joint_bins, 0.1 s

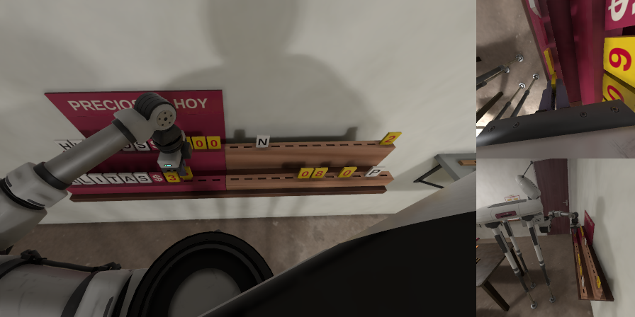R joints -68 94 81 132 80 94 47, 593 8 962, 0 -1 -100, 93 -37 0, 5. Torso joints 641. Base. Head -23 52. Camera 239 -29 1426, 56 -24 -79, -39 -92 0

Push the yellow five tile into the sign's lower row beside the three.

128 128 128 128 128 128 128 0 128 128 128 128 128 128
